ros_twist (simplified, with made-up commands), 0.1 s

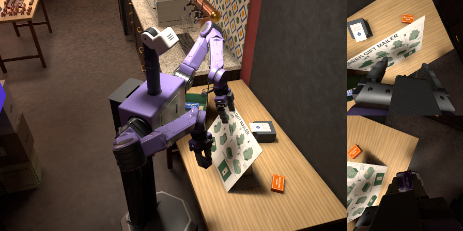R 364 -140 323, 25 -8 -96, -32 -95 0, 38. L 368 138 373, 34 0 -94, 0 -100 0, 90. Base. Camera 672 -975 1279, -37 69 -62, 89 46 -3

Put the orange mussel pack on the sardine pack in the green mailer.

right_twist: {linear: {x: 0.000, y: 0.000, z: 0.000}, angular: {x: 0.00, y: 0.00, z: 0.00}}
right_gripper: {position: 0.030}
left_twist: {linear: {x: 0.000, y: 0.000, z: 0.000}, angular: {x: 0.00, y: 0.00, z: 0.00}}
left_gripper: {position: 0.090}
cmd_vel: {linear: {x: -0.019, y: 0.000}, angular: {z: -0.55}}
